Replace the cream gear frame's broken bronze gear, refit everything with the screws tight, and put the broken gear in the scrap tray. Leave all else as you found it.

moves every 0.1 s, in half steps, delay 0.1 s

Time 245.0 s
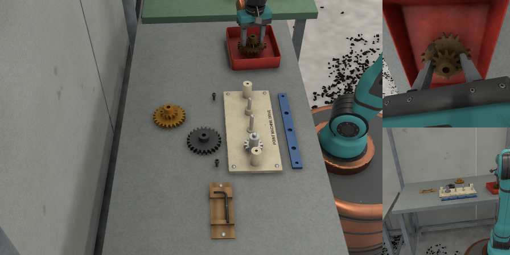C547 R548733570500600500403500474053

R502512501
R502504501
R502500501
hold
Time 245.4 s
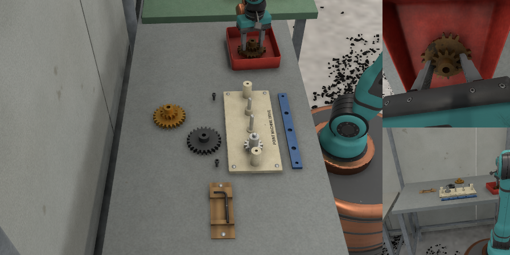C547 R548737570500600500403500474053

hold
R501500498500500500516
hold
hold
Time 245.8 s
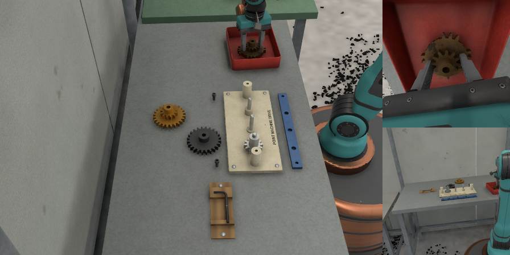C547 R548737570501600501403501474056

hold
R502498501
R502492501
R502482501
R503462499
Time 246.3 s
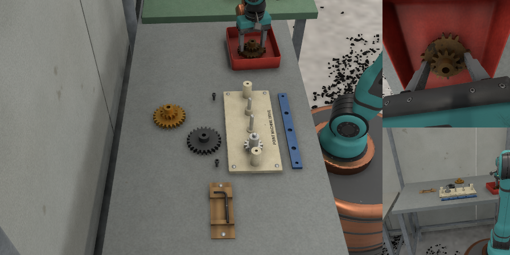C547 R548737570501600500403501474069

R503444499
R499424496
R495416490
R476422471500502500500
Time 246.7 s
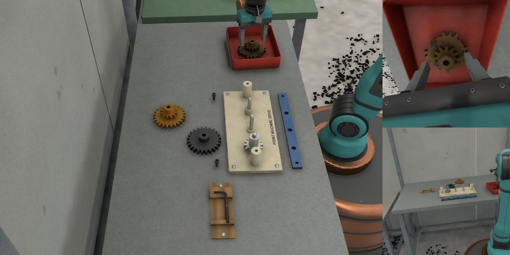C547 R548730570500600500403500474069

R455440450500504500500
R431462423500508500500
R413480400500510500500
R403492386499510502500
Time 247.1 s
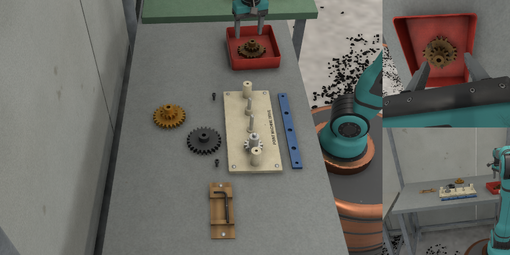C547 R541719564500600501403501476069

R396498380497510501500
R394498379497512501500
R393498377497512501500
R393500377497512501500
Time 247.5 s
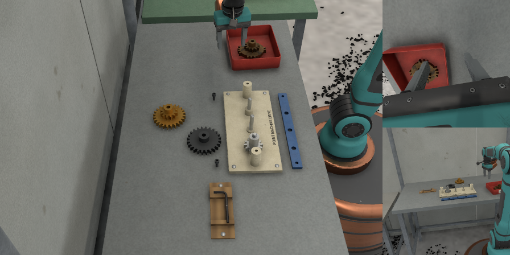C547 R525718545500600501402500482069

R393500377497510501500
R395500377497512501500
R393500377500512500500
R393498377500512500500
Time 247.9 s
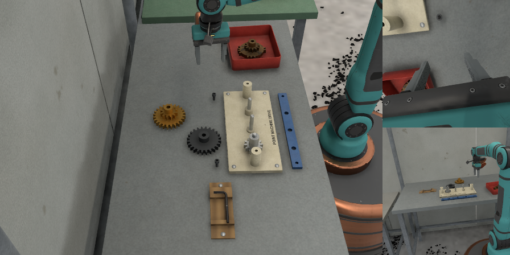C547 R505718523500600501401500489069

R392500379499510502500
R394500381497510501500
R399502385497510501500
R413512400497510501500
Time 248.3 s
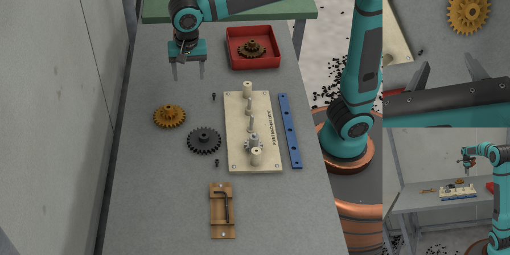C547 R490718505500600501400500495069

R431522421497508501500
R457526450
R477524474
hold
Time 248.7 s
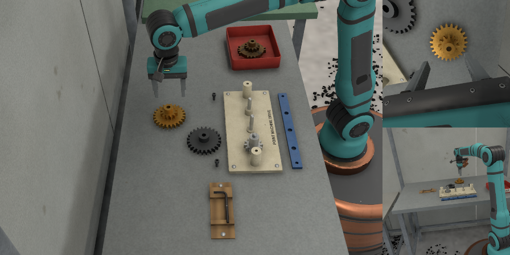C547 R477721491500600500400500499069

R499506497
hold
hold
hold
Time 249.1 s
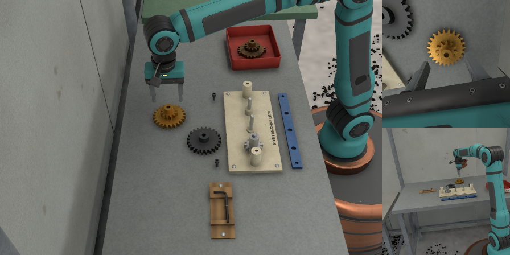C547 R475723489500600500400500500069

hold
hold
hold
R501496504
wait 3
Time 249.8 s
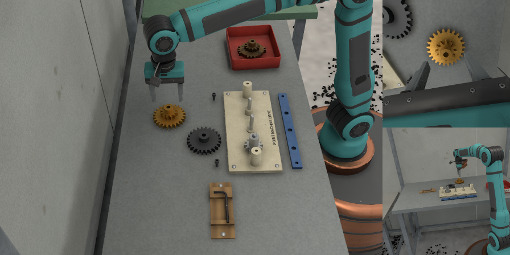C547 R475723490500600500400500500069

hold
R504504501
R504512501
R502528501500498500500
R502540501500496500500
R502552501
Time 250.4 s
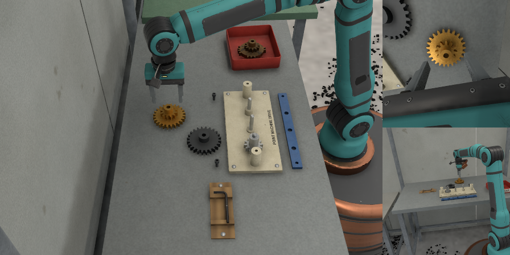C547 R475725490500600500400500499069

R502554501500496500500
R502550501500496500500
R502540501
R502528501
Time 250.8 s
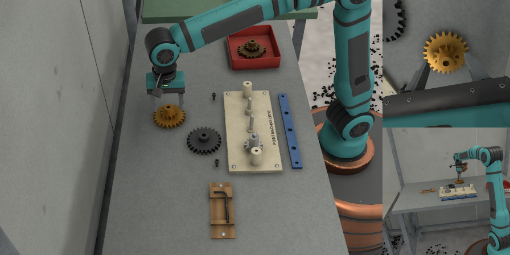C547 R475734490500600500400500497069

R502516501
hold
hold
hold
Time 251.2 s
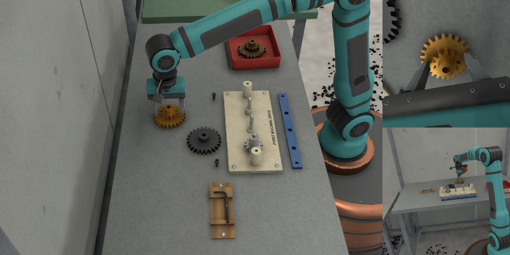C547 R475738489500600500400500496069

hold
R503498503500500500460
R503498503500500500460
R501498503500500500460
